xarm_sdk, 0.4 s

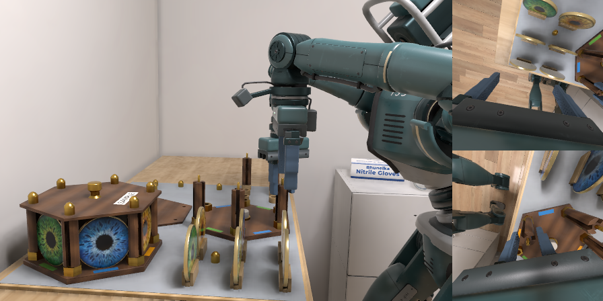R 367 37 116, 0 1 -100, 89 45 0, 36. L 385 288 207, 0 0 -100, 0 -100 0, 110. Base. Camera 467 1045 373, 3 -99 -17, -100 -4 1
right.set_servo_cartesian([367.4, 36.6, 116.5, -179.9, -0.4, 116.7])
right.set_gripper_position(280)
left.set_servo_cartesian([385.4, 288.0, 206.7, 180.0, 0.0, 0.0])
left.set_gripper_position(850)
base.move(0.0, 0.0, 0.0)

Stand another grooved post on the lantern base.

right.set_servo_cartesian([367.0, 3.6, 164.5, -180.0, -0.4, 116.0])
right.set_gripper_position(377)
left.set_servo_cartesian([385.5, 287.9, 206.9, 180.0, 0.0, 0.0])
base.move(-0.2, -0.2, 0.0)
